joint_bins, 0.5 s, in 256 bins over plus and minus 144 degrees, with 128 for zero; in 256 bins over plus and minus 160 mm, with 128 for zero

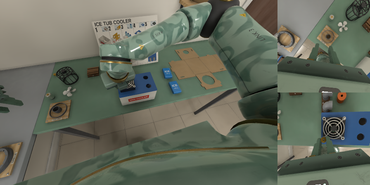R joints 106 17 -99 120 -138 98 66, 413 -5 170, 33 7 -94, 18 -98 -1, 17. L joints 106 86 -91 133 -136 107 36, 399 384 211, 28 12 -95, 40 -92 0, 32. Torso joints 300. Base. Camera 147 -19 520, 50 -15 -85, -28 -96 0

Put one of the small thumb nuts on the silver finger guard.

127 128 127 127 128 128 128 0 128 128 128 128 128 128 128 74 128 128 128 128
